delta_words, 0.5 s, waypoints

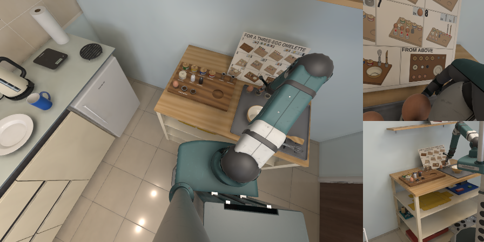R 567 797 581, -16 93 34, 90 0 43, 23, tips 15 19 124, 15 69 125, 6 44 64. Base. Camera 1727, 0 92 39, 100 0 0

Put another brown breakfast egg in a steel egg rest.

R left 99 up 52 away 6 ccw 8 close 15t501511498i501490498m500500499 B500500500
